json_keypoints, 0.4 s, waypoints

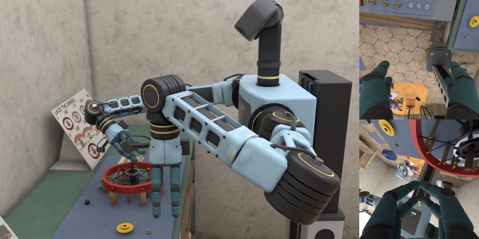R 454 -135 188, -71 43 -56, -25 -89 -37, 0, tips 19 -8 131, 19 6 131, -19 12 132, -19 -10 132. L 332 341 293, 0 0 -100, 0 -100 0, 112, tips 19 66 131, 19 -66 131, -19 -66 131, -19 66 131. Base. Camera 295 1058 683, 1 -95 -30, -100 0 -2
{"right": {"points": [539.2, -186.5, 254.9, 456.9, -125.9, 191.3, 451.9, -143.8, 183.9], "thumb": [18.6, -7.9, 130.7], "index": [18.6, 6.2, 130.7], "middle": [-18.6, 12.0, 131.5], "ring": [-18.6, -9.7, 131.8]}, "left": {"points": [332.0, 340.5, 413.2, 331.8, 274.9, 293.0, 331.8, 406.6, 293.3], "thumb": [18.6, 66.1, 131.0], "index": [18.6, -66.1, 131.0], "middle": [-18.6, -66.1, 131.0], "ring": [-18.6, 66.1, 131.0]}, "base": [0.0, 0.0, 0.000]}

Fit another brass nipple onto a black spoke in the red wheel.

{"right": {"points": [536.1, -94.0, 291.1, 468.1, -83.8, 192.2, 479.7, -98.3, 184.8], "thumb": [18.6, -7.0, 130.3], "index": [18.6, 4.9, 129.6], "middle": [-18.6, 7.7, 129.9], "ring": [-18.6, -5.7, 129.5]}, "left": {"points": [331.7, 340.8, 413.2, 331.4, 275.1, 293.1, 331.4, 406.8, 293.2]}, "base": [0.2, 0.1, -0.001]}
